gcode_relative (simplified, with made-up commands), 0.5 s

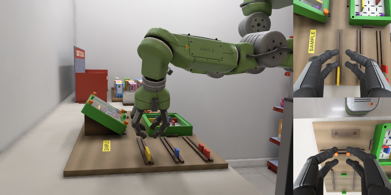R 528 -292 107, 0 0 -100, 0 100 0, 20, tips 18 -18 147, 18 18 147, -18 18 147, -18 -18 146. L 635 194 82, 0 -43 -90, -100 0 0, 15, tips 18 16 147, 18 -15 147, -18 -15 147, -18 16 147. Base. Camera 749 858 277, -16 -98 -15, -99 16 2

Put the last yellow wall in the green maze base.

T2 G91 G1 X8.6 Y26.7 Z-15.0 A0.0 B0.0 C0.0 S15.4
